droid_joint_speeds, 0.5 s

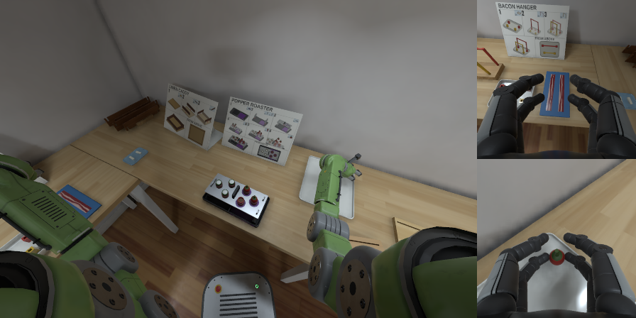R joints 28 15 29 51 118 68 -51, 576 -623 61, 24 -78 -57, -96 -29 0, 22, tips 19 -19 147, 18 19 147, -18 21 147, -18 -20 147. L joints 51 -12 79 65 140 93 -107, 414 681 314, 35 74 -58, 91 -43 0, 40, tips 18 28 147, 18 -28 147, -18 -28 147, -18 28 147. Torso joints 755. Base. Camera 111 -4 738, 65 -3 -76, -5 -100 0

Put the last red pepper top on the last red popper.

[-0.21, -0.71, 0.45, 0.63, 0.10, 0.27, -0.45, 0.82, 0.000, 0.000, 0.000, 0.000, 0.000, 0.000, 0.000, -0.005, -0.002, 0.000, 0.002, -0.001, 0.00, 0.00, 0.00, 0.00, 0.00, 0.00, 0.00, 0.68, 0.000, 0.000, 0.000, 0.000, 0.000, 0.000, 0.000, 0.000, 0.000, 0.000, 0.000, 0.000, 0.000, 0.000, 0.000, 0.000]
